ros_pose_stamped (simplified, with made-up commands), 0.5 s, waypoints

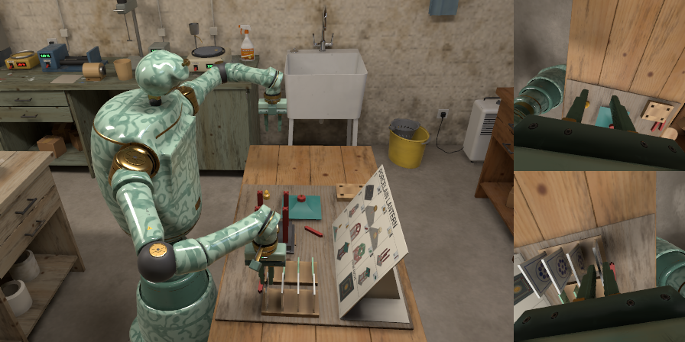R 438 -310 933, 0 -1 -100, -100 -6 0, 13. L 374 388 1067, 0 0 -100, 100 7 0, 40. Base. Camera 581 -1159 1839, -15 83 -53, 99 15 -4
right_pose: {position: {x: 0.4382, y: -0.3096, z: 0.9329}, orientation: {x: 0.729, y: -0.685, z: 0.002, w: 0.002}}
right_gripper: {position: 0.0132}
left_pose: {position: {x: 0.3744, y: 0.3877, z: 1.0673}, orientation: {x: -0.683, y: -0.730, z: -0.002, w: 0.001}}
left_gripper: {position: 0.0403}
base: {forward: 0.0000, left: 0.0000, turn_left: 0.000}

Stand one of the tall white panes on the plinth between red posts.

right_pose: {position: {x: 0.4383, y: -0.3103, z: 0.9147}, orientation: {x: 0.728, y: -0.685, z: 0.004, w: 0.000}}
left_pose: {position: {x: 0.3741, y: 0.3872, z: 1.0669}, orientation: {x: -0.684, y: -0.730, z: -0.002, w: 0.002}}
base: {forward: 0.0004, left: 0.0000, turn_left: 0.000}
